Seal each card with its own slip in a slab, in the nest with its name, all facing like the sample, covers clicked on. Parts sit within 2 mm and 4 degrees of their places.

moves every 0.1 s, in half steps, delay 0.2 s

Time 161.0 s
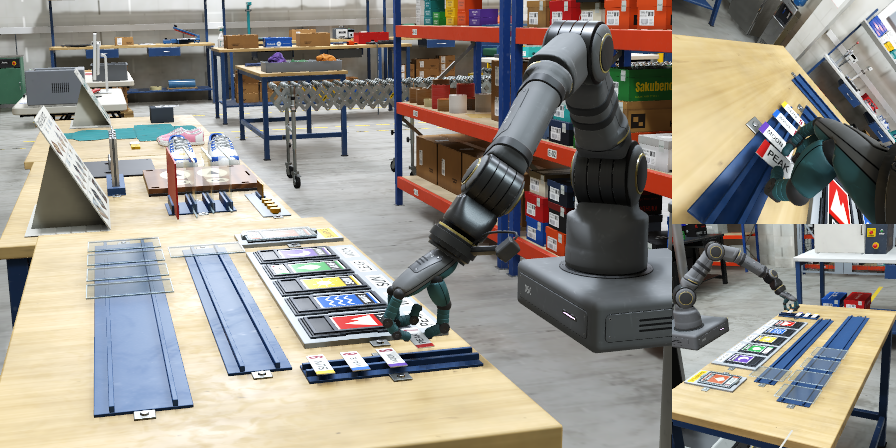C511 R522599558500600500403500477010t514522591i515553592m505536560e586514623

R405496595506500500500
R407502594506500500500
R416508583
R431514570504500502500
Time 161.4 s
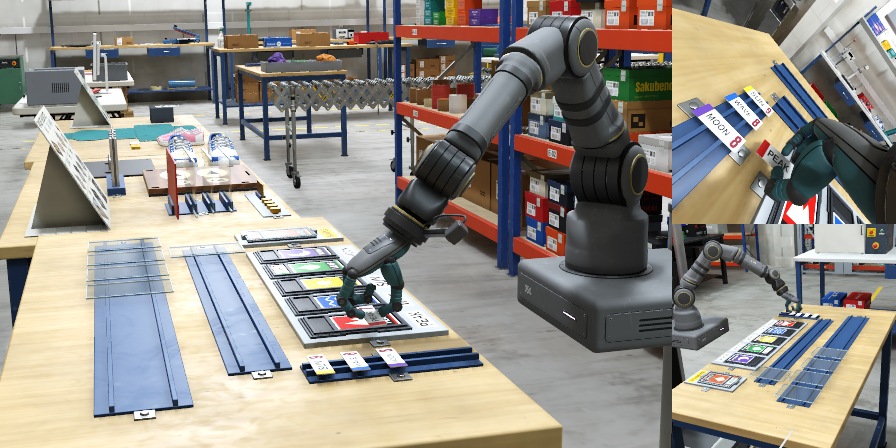C511 R507597573499600504403500477010t514522591i515553592m505536560e581513629

R451520550
R469520532
R483516517
hold
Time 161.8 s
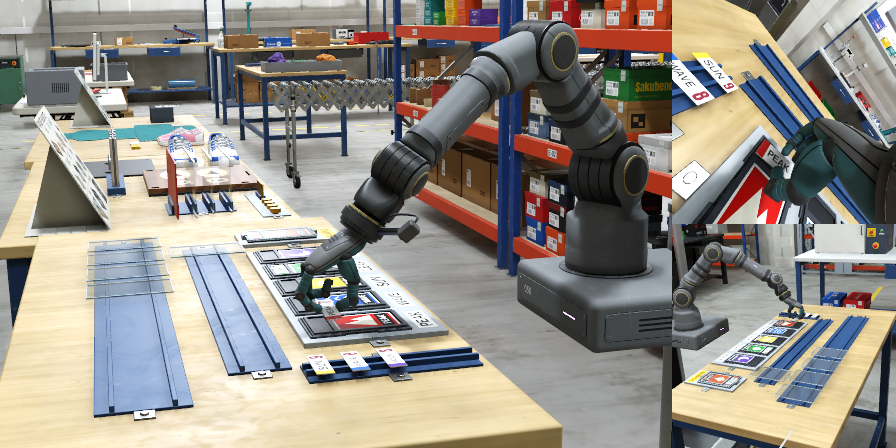C511 R495599586499600506403500477010t514522591i515553592m505536560e575514633

hold
hold
R500502500500504500500
R500506497498506501500
R500510497498506501500
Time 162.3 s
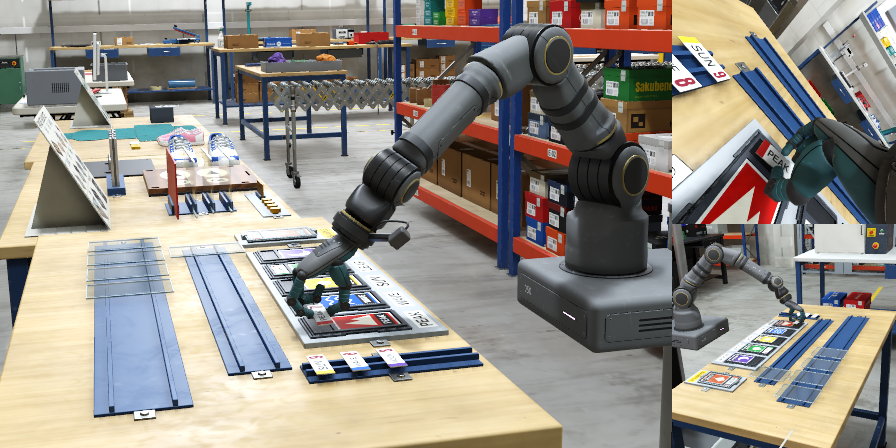C511 R492601588499600506403500477010t514522591i515553592m505536560e574515633

R500510497
hold
R500504500
R500502500i500499500
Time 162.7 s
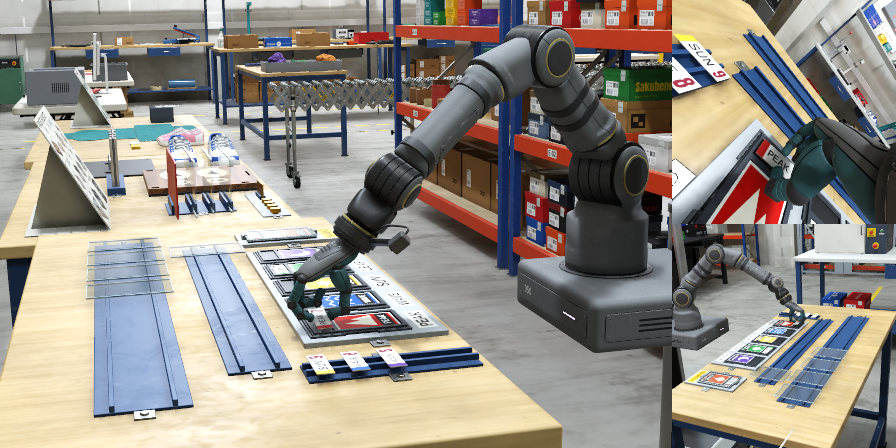C511 R493603587498600506402499480010t514522591i515553592m505536560e574516631

R500504500t500499500i500501500
Rt500498500i500502500
Rt500497500i500503500
R500494500t499496500i499506500
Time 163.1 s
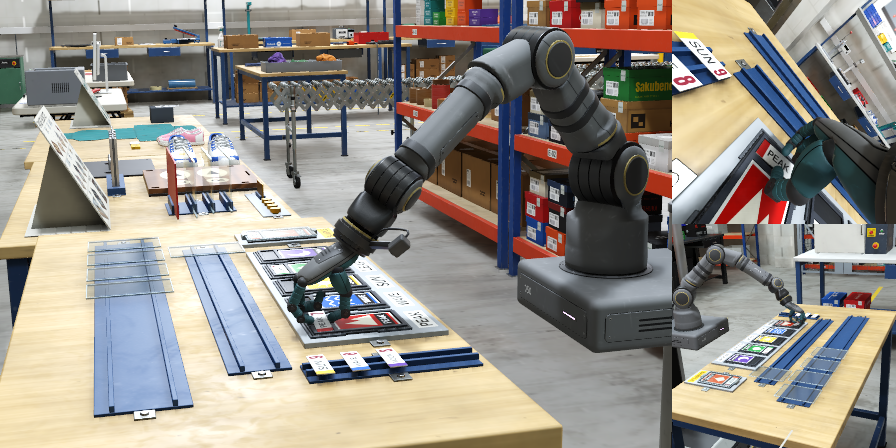C511 R493604587498600506402499480010t514522591i515553592m505536560e574517631

R500488500t499495500i499508500m500500501
R502480487499500498500t500498500i499507499
R506476474i499503499m500500502
R512480450496498498500i500501500
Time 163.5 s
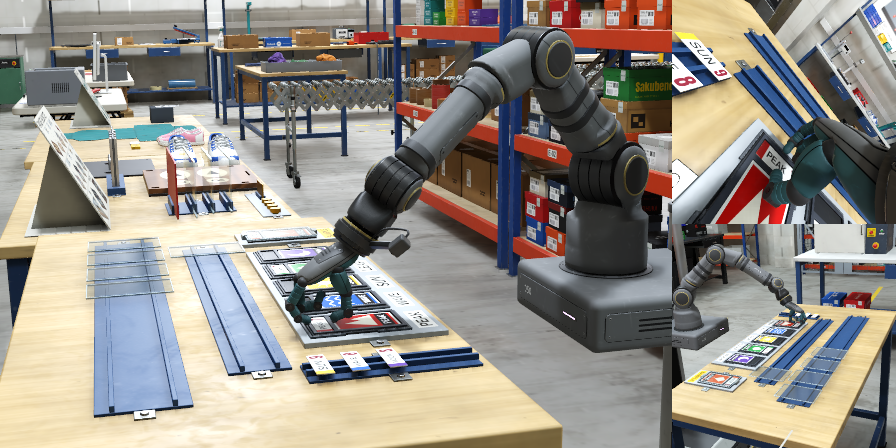C511 R493603587498600506402499480017t514518591i514558592m505536560e574516631

R519486430496496498500e497512487
R521492418493496498500
R520496416493496498500
R518502426493498498500
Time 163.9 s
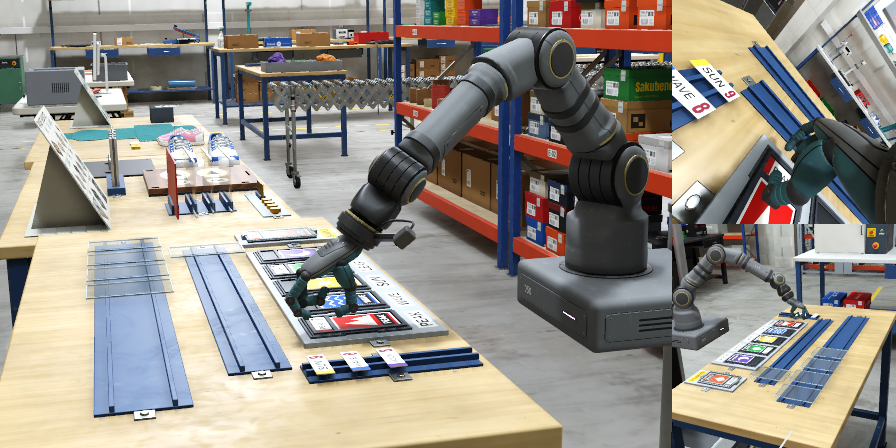C511 R495600579499600504402500479019t514517591i514562592m505536562e574517630

R514506440
R510504465
hold
R502500499
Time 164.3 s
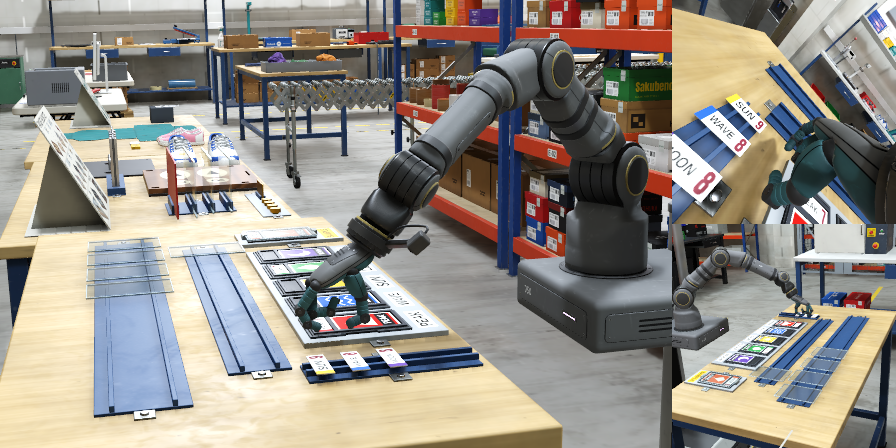C511 R498600565500600501402500478019t514517591i514562592m505536562e573521625

hold
hold
R507486496
R519474489499498498500
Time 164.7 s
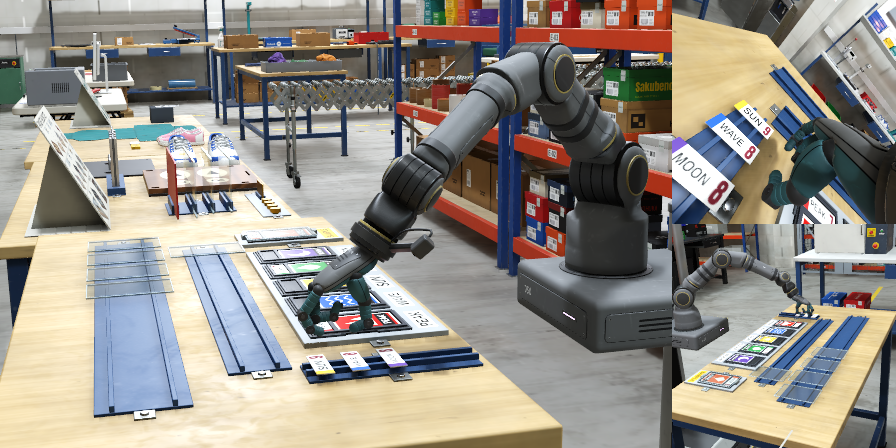C511 R499600563500600500402500478019t514517591i514562592m505536562e573522624

R540470473
R560478459
R570496453
R569510454
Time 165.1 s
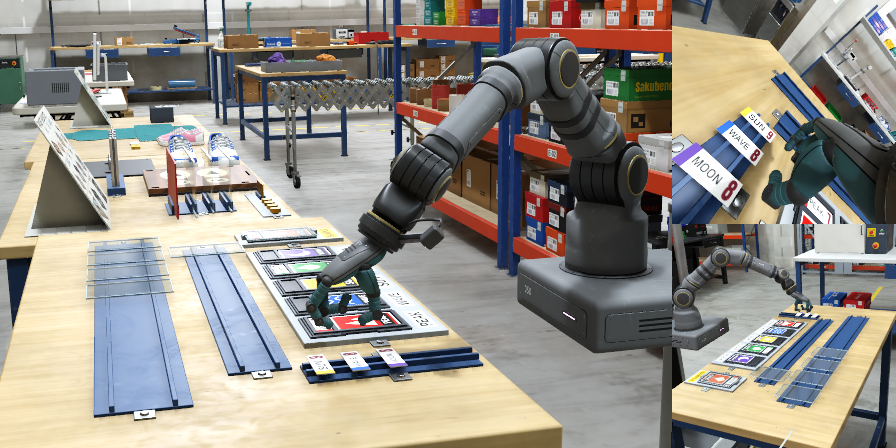C511 R503596560500600500403500477019t514517591i514562592m505536562e575520625

R551522467
R531528481
R515520493
R504510499
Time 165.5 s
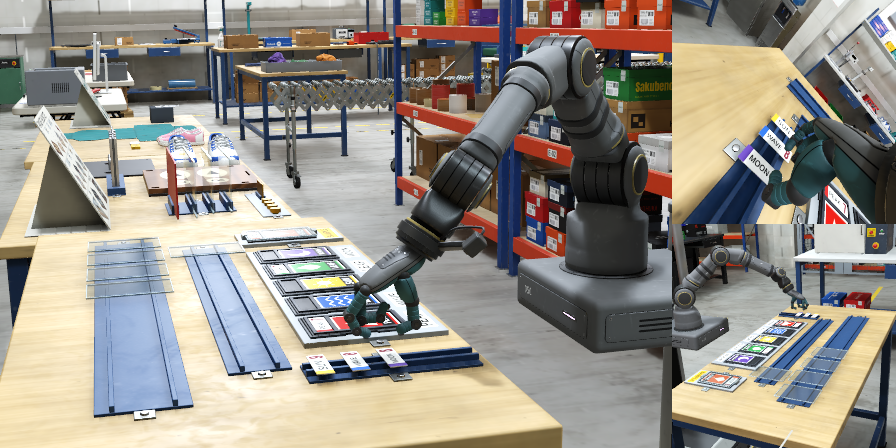C511 R514598553500600500403500477019t514517591i514562592m505536562e580520621

hold
hold
hold
R498508501
R497518500498500501500
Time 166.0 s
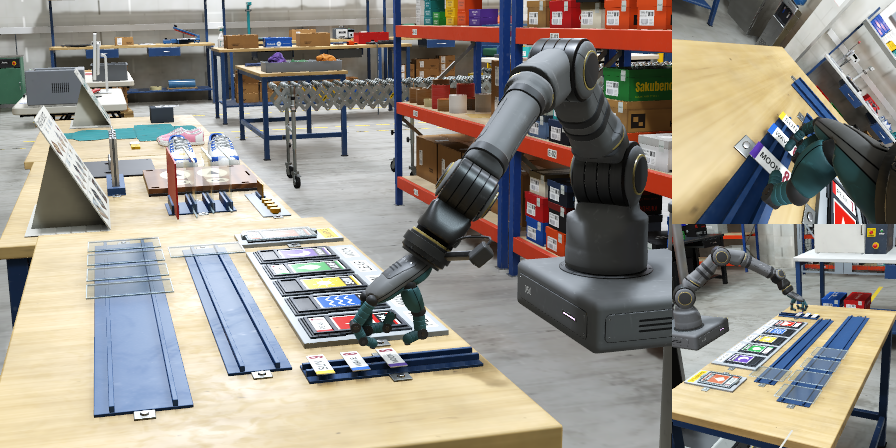C511 R515601552501600500403501477019t514517591i514562592m505536562e581521620

R497522500
R498518501t500503500i500497500
R500510503500500500500t500505500i500495500
R501506502i500495500
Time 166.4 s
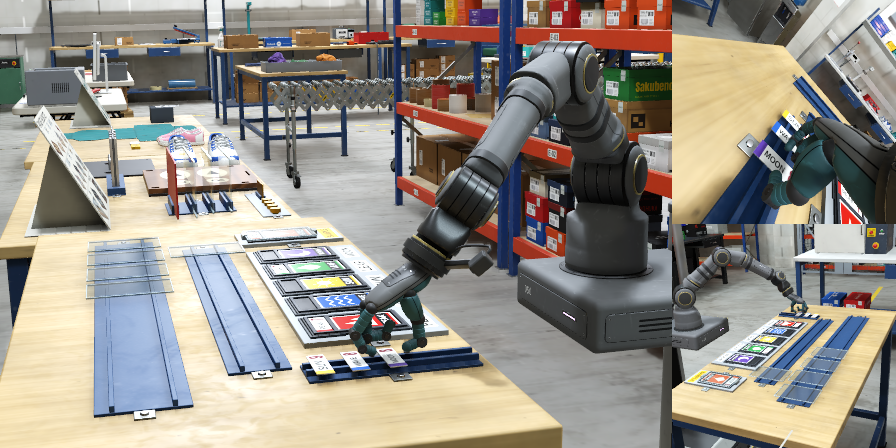C511 R515603552500600499403500477019t514517591i514562592m505536562e580522619

Ri501495500
Ri501495500
R498500501t501502500i501495500
Rt501502500i501495500
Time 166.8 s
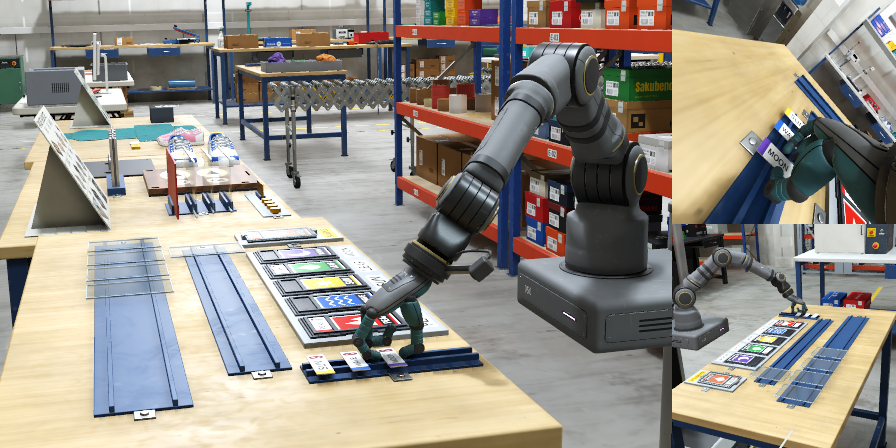C511 R515605552500600500403500477012t514522591i514556592m505536562e580522618

Rt500501500i500499500
Rt500499499i500499499m500500499
hold
hold
Rm500500499
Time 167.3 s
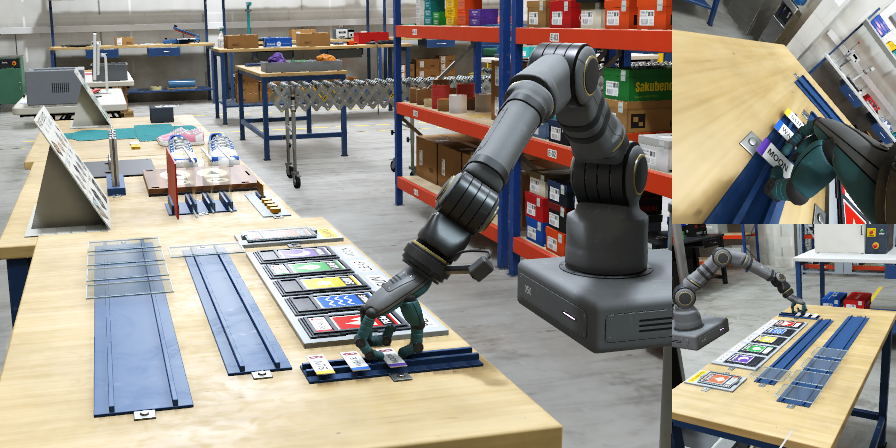C511 R515605552500600500403500477010t514522591i515553592m505536562e580522618

hold
hold
R498492501
R498484504
R494476518
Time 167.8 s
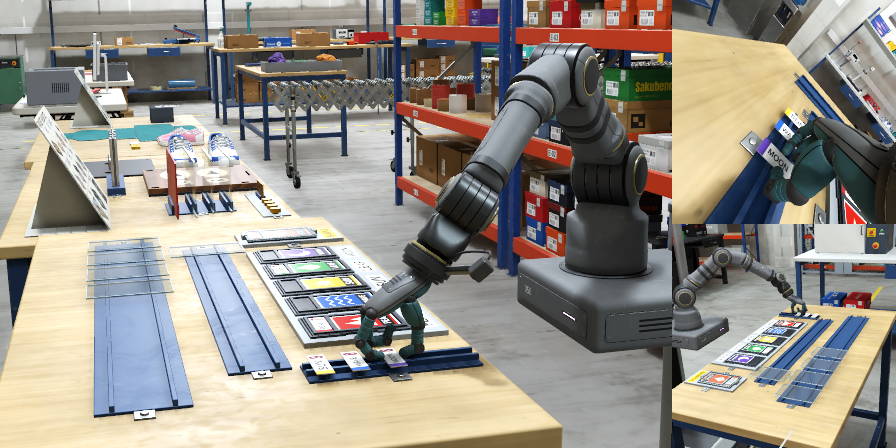C511 R515605552500600500403500477011t515521590i515552591m505536561e580522618

R489474539
R478476566
R470478587503500500500t500505500i500495500m500500502
R464484605
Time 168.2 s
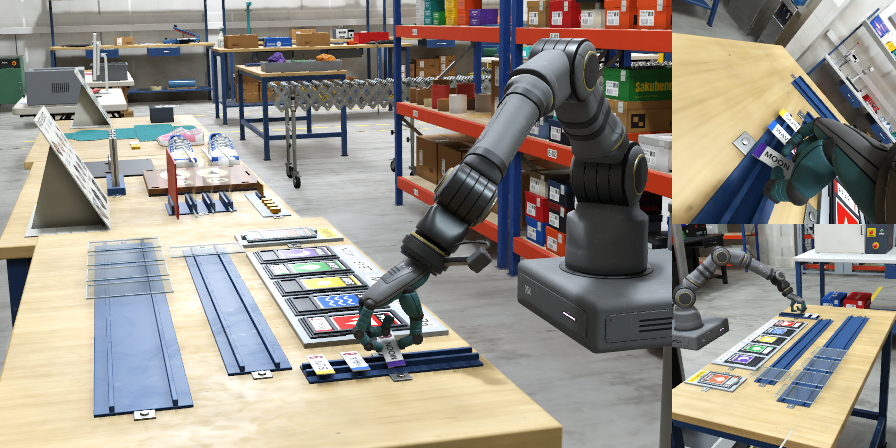C511 R514602554500600500403500477010t515521590i515552591m505536561e581520620

R462486615t500501500i500499500m500500501
R460490622
R460490625501500502500m500500499
R460492625
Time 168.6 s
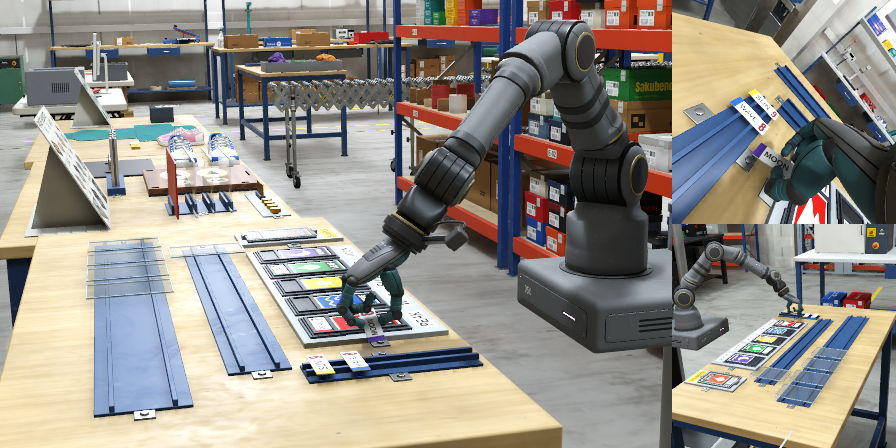C511 R509599571500600501403500477009t514522591i515552593m505536562e581513629

R460494625503500500500
R459494623
R459496623503502500500
R459496623
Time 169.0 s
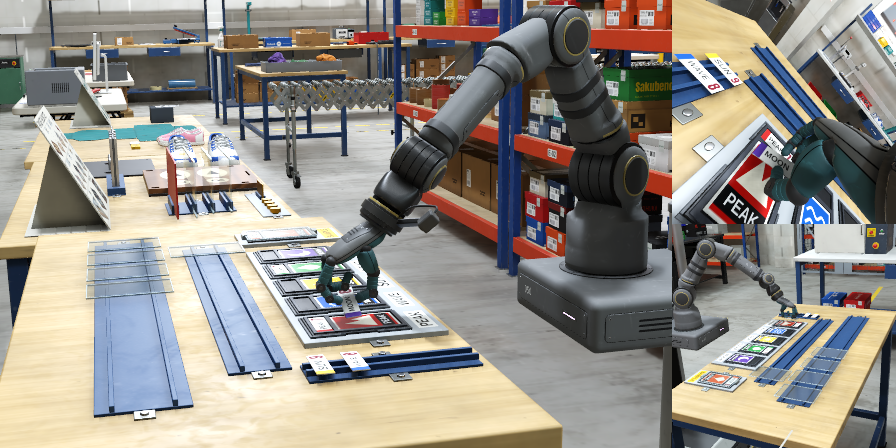C511 R501597592499600501403499477010t515522591i515552592m505536561e581509639

R460498625
R459496623503500500500
R459498623
R459500623
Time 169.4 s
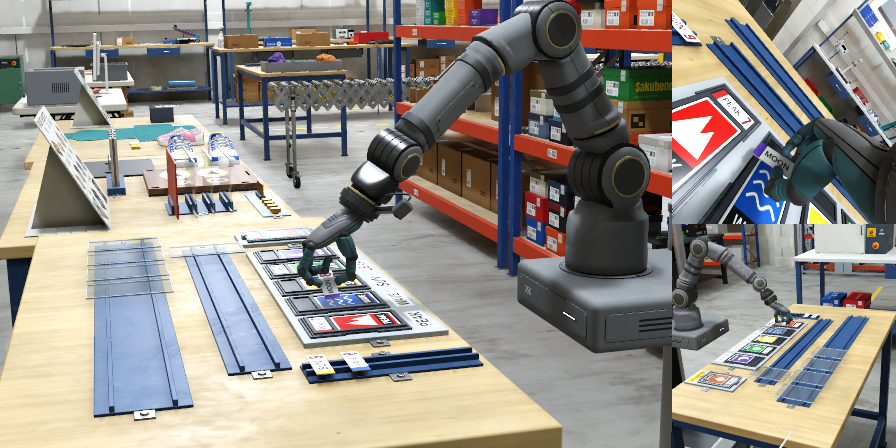C511 R494597614499600502403500477010t515522591i515552592m505536561e579507648

R459500623
R460500625503500500500
R460500625
R460502625
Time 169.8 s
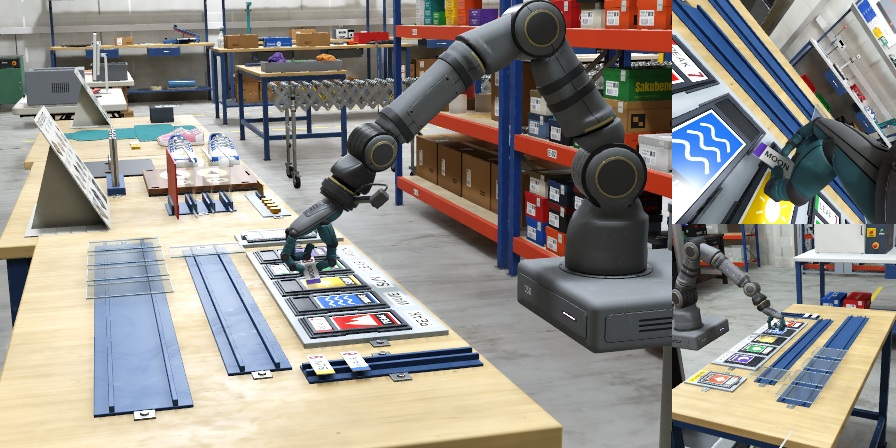C511 R487597635499600504403500477010t515522591i515552592m505536561e576507660

R460504625501500502500
R459506623
R459506623e482540577
R460506622503502500500e482546574
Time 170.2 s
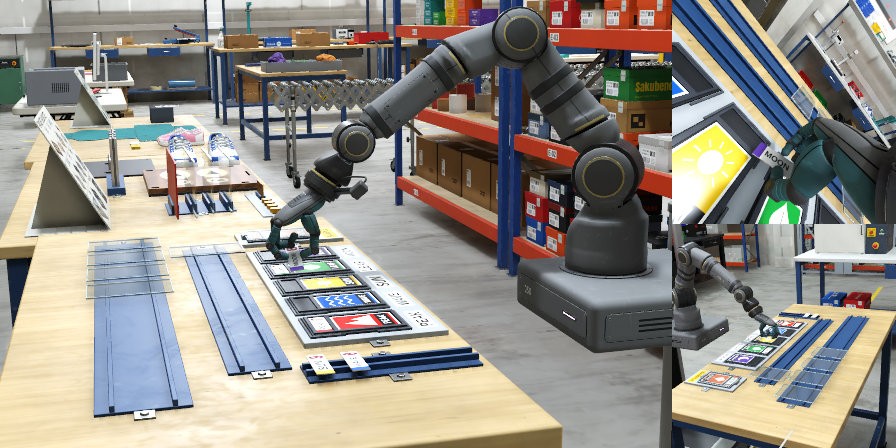C511 R480597657499600505403500477010t515522591i515552592m505536561e573511672

R462508621e482548568
R465510607e483546554
R471512589501500502500
R478514564
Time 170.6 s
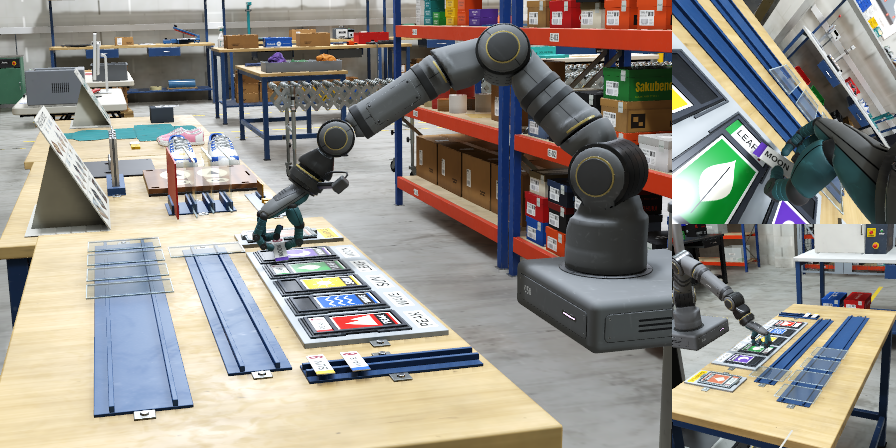C511 R473598679499600506403500478010t515522591i515552592m505536561e569519685

R486514542
R493510522
hold
hold
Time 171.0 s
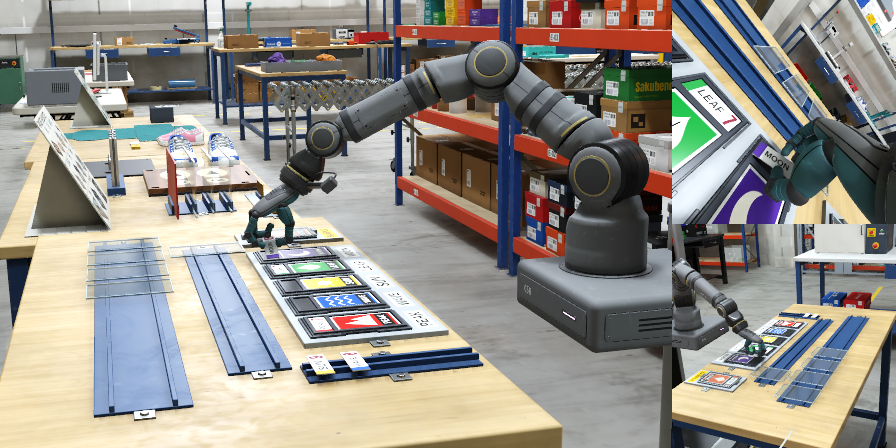C511 R468601692498600506403500478010t515522591i515552592m505536561e567525691

hold
hold
hold
R499498498
R500498497
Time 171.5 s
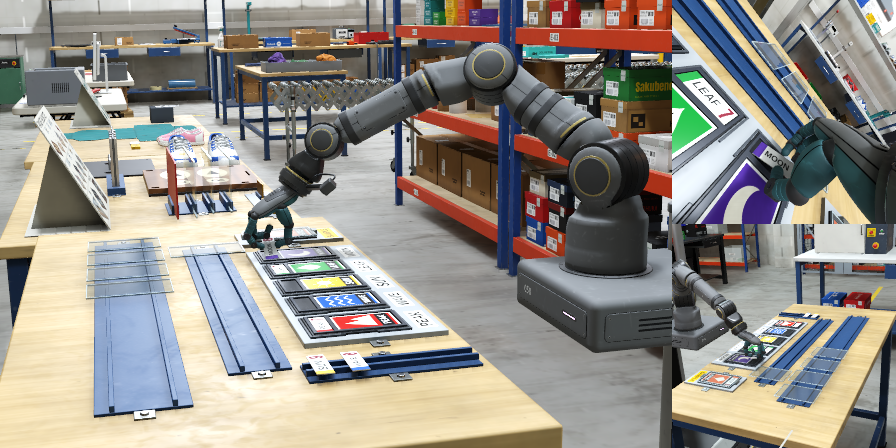C511 R468601693498600506403500478010t515522591i515552592m505536561e567526692

hold
hold
hold
R497500500489498496500
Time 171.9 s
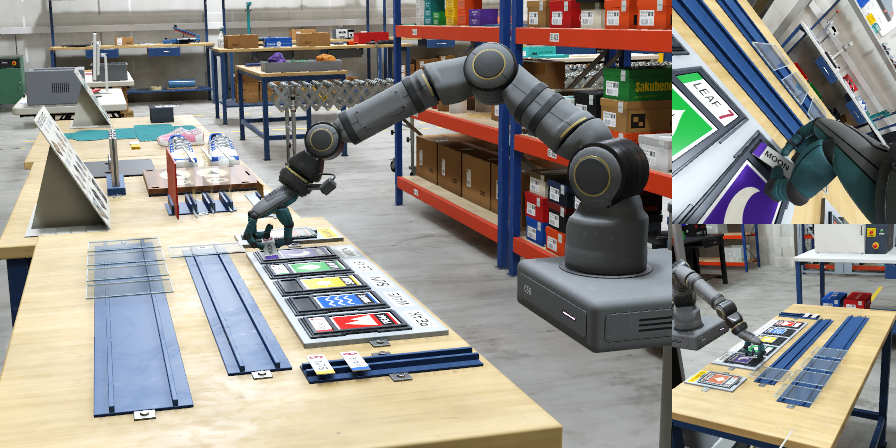C511 R468601692498600506403500478010t515522591i515552592m505536561e567526692

R498502501479498494500
R498504504471498494500
R498504504468498493500
R497504503468496493500
R497506503469496492500
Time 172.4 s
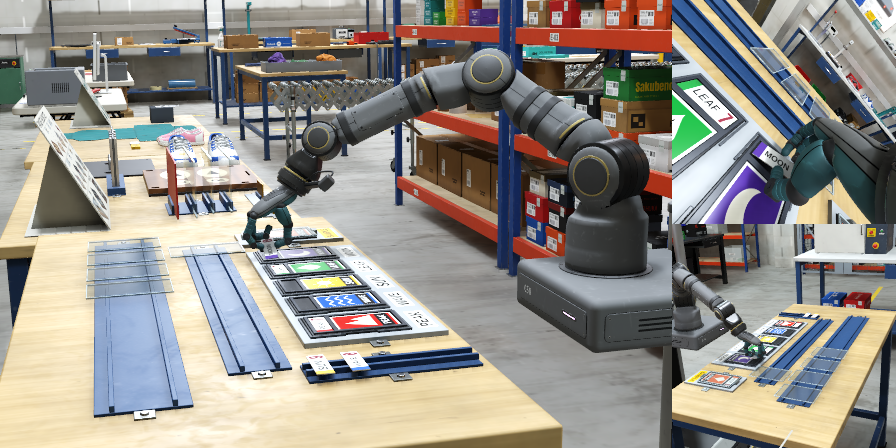C511 R468601692501600497403500477010t515522591i515552592m505536561e566530695

R500506503478498496500
R500508500
R500506497
R500506497t499500500i500499499m500500499
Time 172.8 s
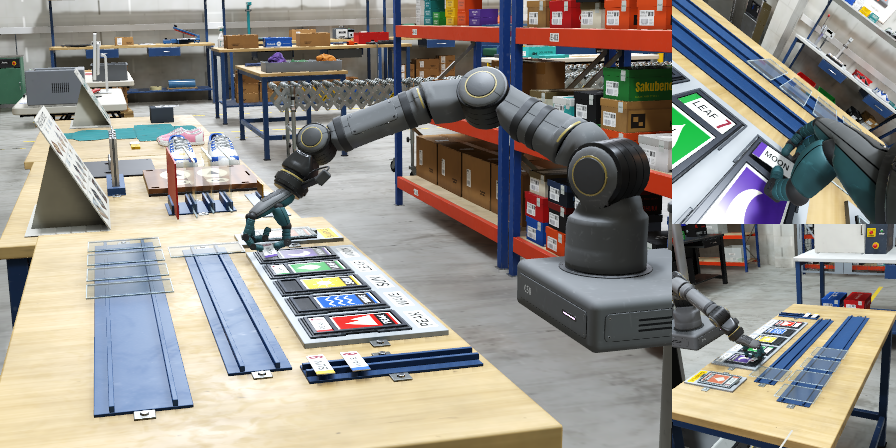C511 R468602692505598479403500475010t515522591i515552592m505536561e565537700

Rt499500500
R500502500t500499500i500501500m500500501
Rt500499500i500502500m500500501
Rt500498500i499503500
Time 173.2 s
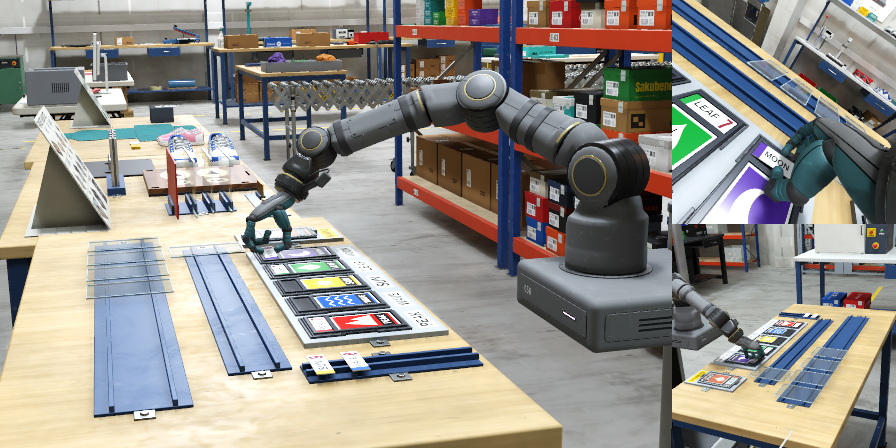C511 R468604692505597477403499475010t514522591i515552592m505536561e565538700

R499496498t500493500i499509500
R500490497t500495500
R504482486506500500500t500498500m500500501
R508476469510500502500
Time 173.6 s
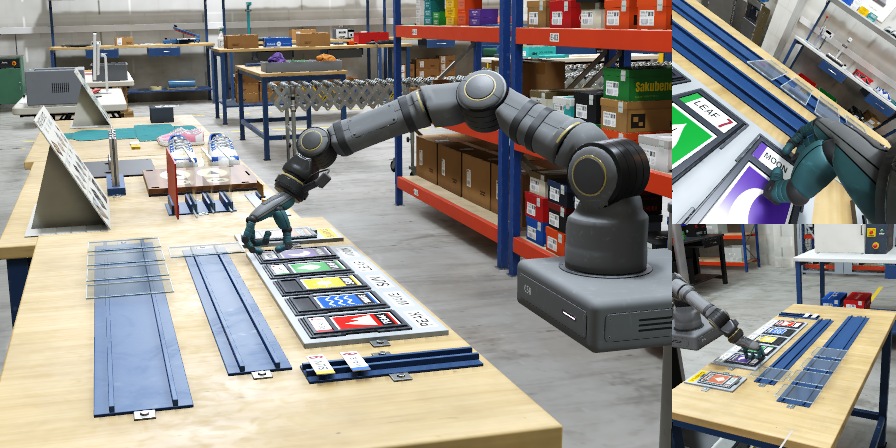C511 R468604692505597477403499475014t514519591i514556592m505536562e565538700

R513478444515502503500
R518482423520502504500
R522490412522502504500i500499500
R525496410522502504500
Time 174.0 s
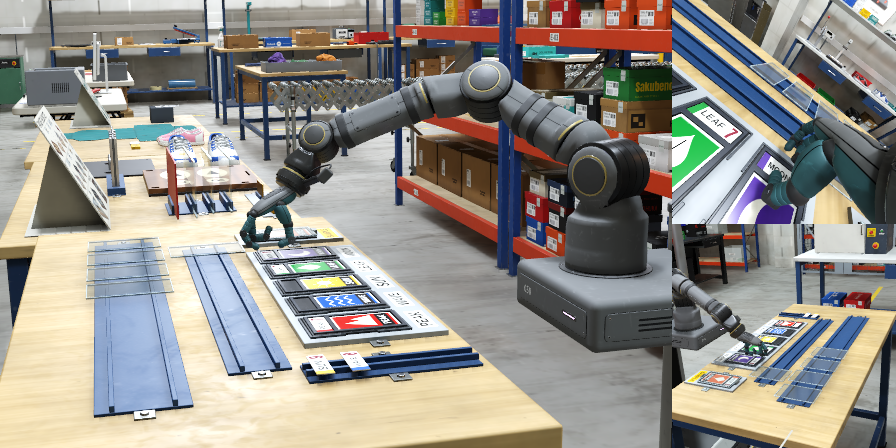C511 R469600688504598482403500476019t514517591i514562592m505536562e566532698

R521502421520502504500
R517506437517502504500
R510506462
hold
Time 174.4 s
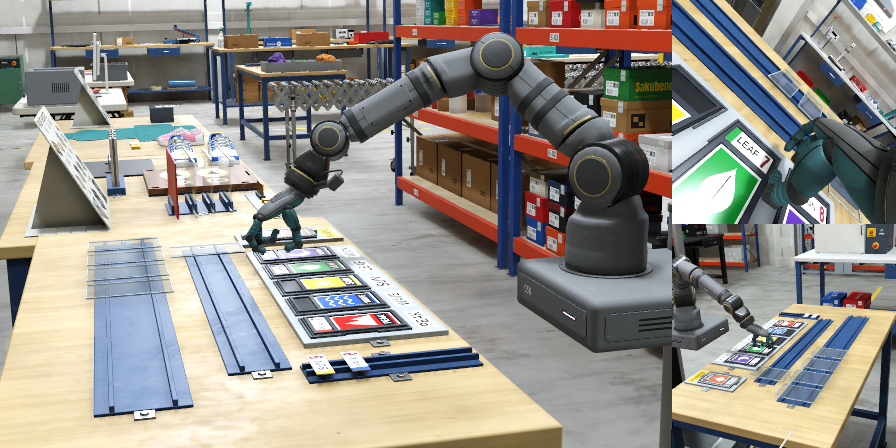C511 R473599673501600495403500477019t514517591i514561592m505536562e568521687

hold
hold
hold
hold
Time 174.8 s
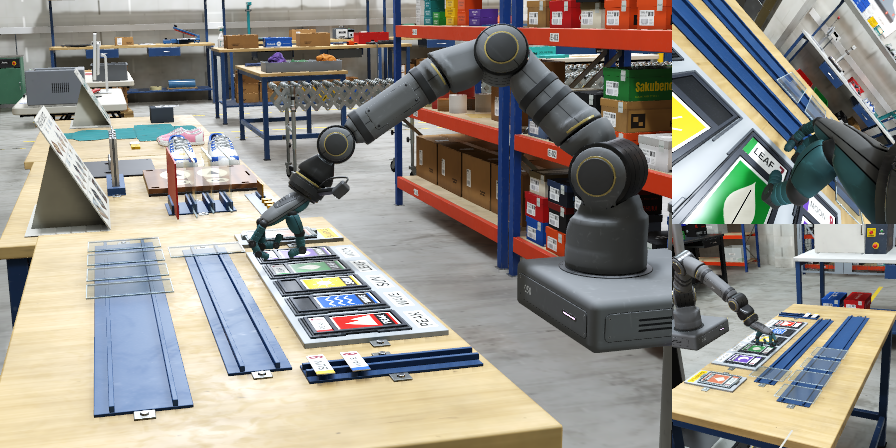C511 R474600668500600500403500477019t514517591i514561592m505536562e569518682

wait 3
R502494487
R508486472
R514482446
R519484428
R524488402
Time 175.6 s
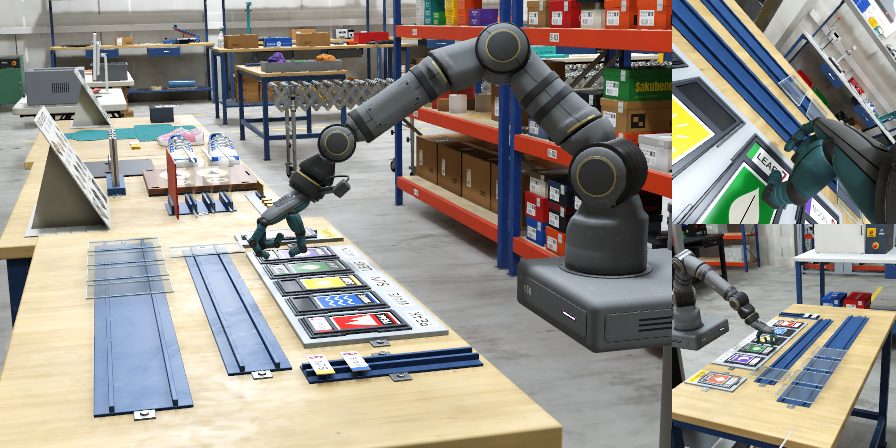C511 R475599665500600499403500477019t514517591i514561592m505536562e569517681

R528490389
R530490379
R530492376
R530494376
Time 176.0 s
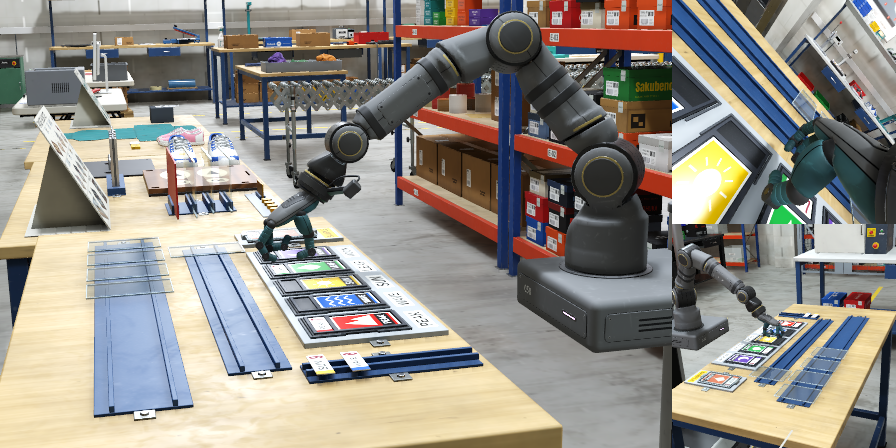C511 R479597648500600500403500477019t514517591i514561592m505536562e571512672

R530496376
R531496377
R533496376
R532498375
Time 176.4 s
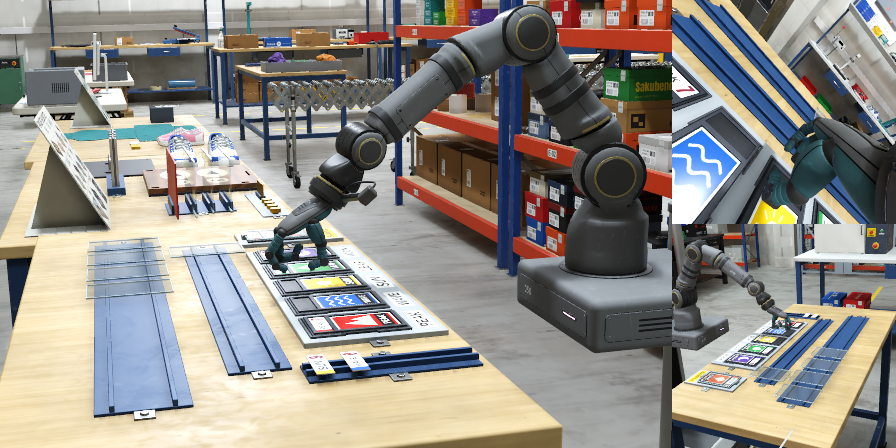C511 R484596627500600500403500477019t514517591i514561592m505536562e573509659

R530498376e506508439
R530500376e503514442
R530502376e501516443
R530502376
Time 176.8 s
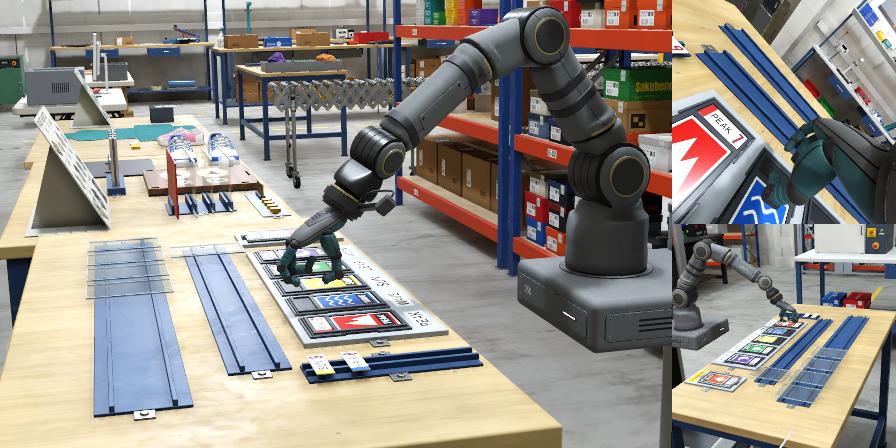C511 R490595605500600500403500477019t514517591i514561592m505536562e575509647

R530504376
R531504377500500500500
R531506377
R531508377
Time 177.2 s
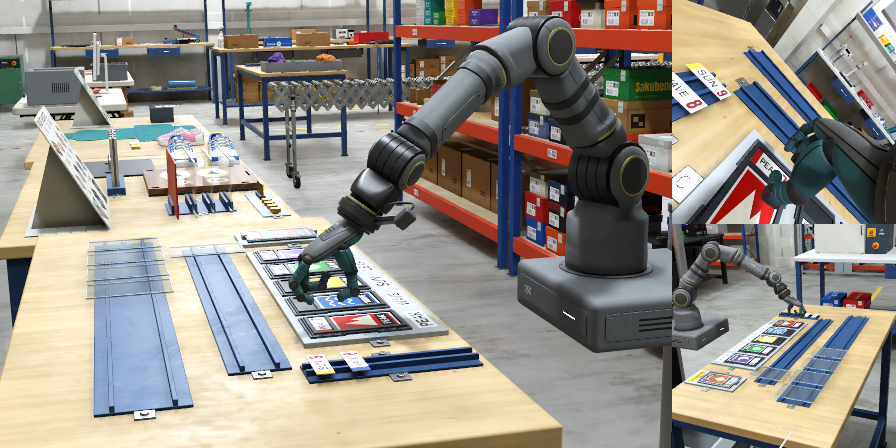C511 R495596583500600500403500477019t514517591i514561592m505536562e575513636

R530510382
R527512394
R523512414
R516514439
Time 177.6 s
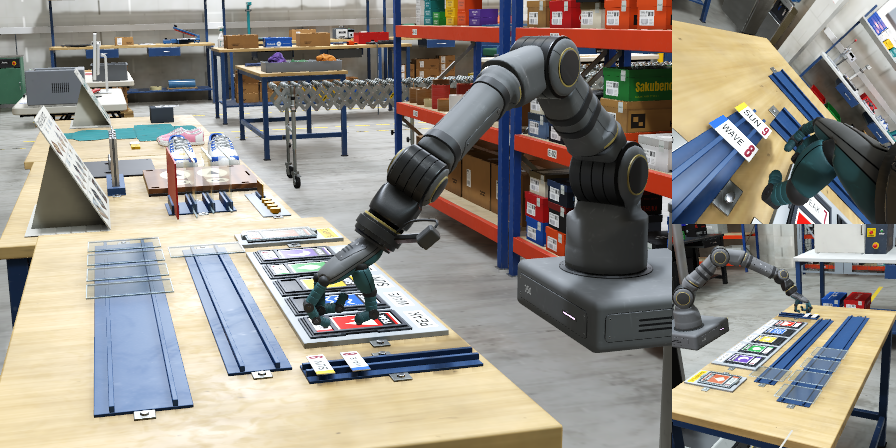C511 R501598561500600500403500477019t514517591i514561592m505536562e575520625

R510514460
R504510480
hold
R500500500
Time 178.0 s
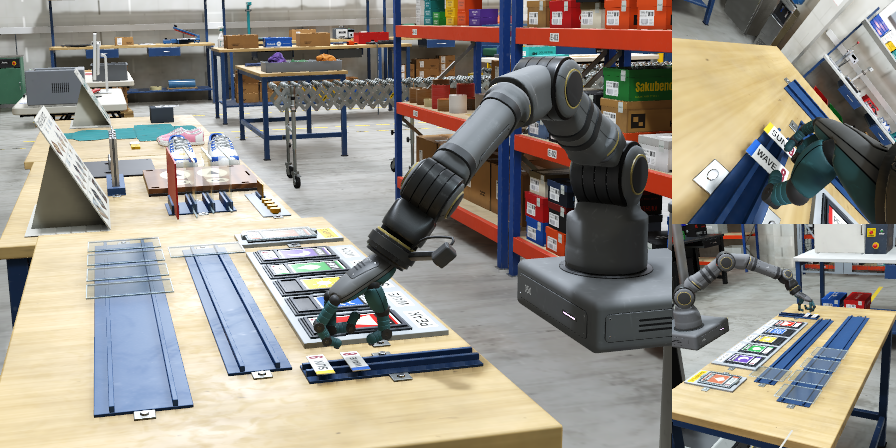C511 R504600550500600500403500477019t514517591i514561592m505536562e575527618

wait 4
R498498504
hold
hold
hold
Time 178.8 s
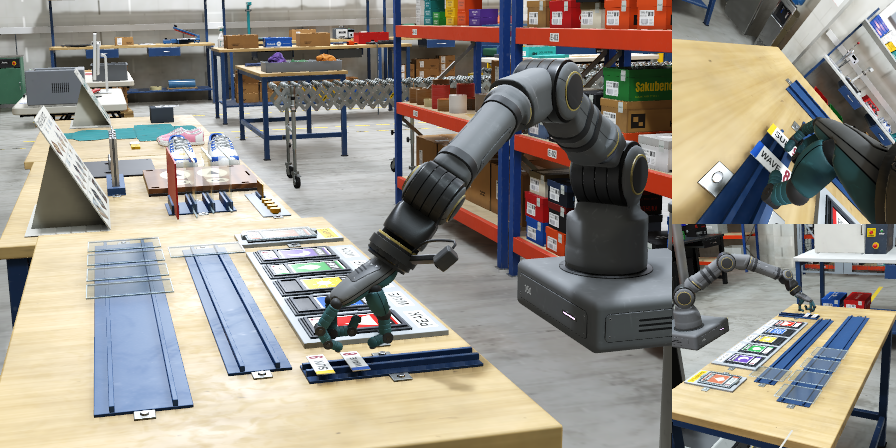C511 R504601549500600500403500477019t514517591i514561592m505536562e575528617

R500508500
R500516500
R500520500
R500518500t500503500i500497500
R498512501t500505500i500494500
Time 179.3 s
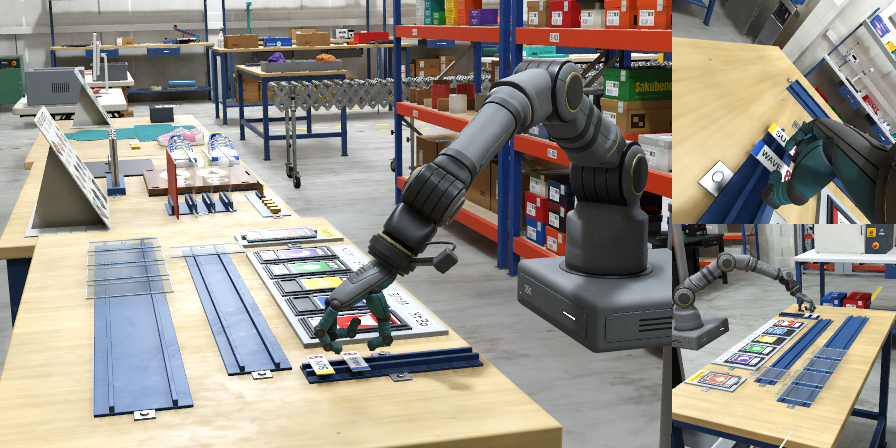C511 R504602549500600500403500477019t514517591i514561592m505536562e575528617

R498506501i501494500
Ri501494500
Rt500502500i501494500
Rt500502500i500494500
